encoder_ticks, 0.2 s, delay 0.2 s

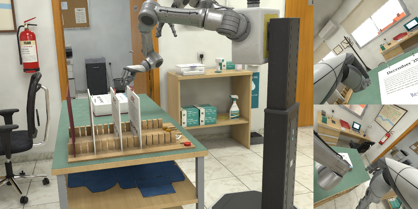R joints 102 32 -61 96 -111 99 -98, 557 76 1283, 0 0 -100, 100 0 0, 104, tips 9 -10 133, 25 112 135, 7 113 135, -11 113 131. L joints 95 44 -120 91 -129 93 -38, 673 347 1019, 26 41 -87, -38 -78 -49, 0, tips 18 -43 132, 18 -58 133, 7 -47 79, -11 -44 70. Torso joints 830. Base. Camera -584 1764 1333, 57 -79 -23, -81 -58 -3
3203,2408,1351,3143,787,3176,931,104,9,-10,133,25,112,135,7,113,135,-11,113,131,3133,2546,686,3089,581,3102,1614,0,18,-43,132,18,-58,133,7,-47,79,-11,-44,70,830,0,0,2048

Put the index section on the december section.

3203,2409,1351,3143,787,3177,931,104,9,-10,133,25,112,135,7,113,135,-11,113,131,3182,2752,692,3142,659,3006,1502,0,17,-38,135,17,-63,136,7,-47,80,-11,-44,71,830,0,0,2048
